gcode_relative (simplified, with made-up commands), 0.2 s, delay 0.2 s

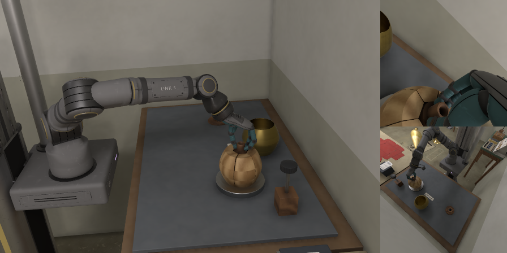R 588 -81 147, 0 3 -100, 98 -22 -1, 17, tips 13 22 105, 18 51 106, 4 51 104. Base. Camera 418 -992 694, 2 89 -46, 100 -5 -5

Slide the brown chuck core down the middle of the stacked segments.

G91 G1 X-0.2 Y-0.1 Z-1.1 A0.0 B0.0 C0.0 S1.9
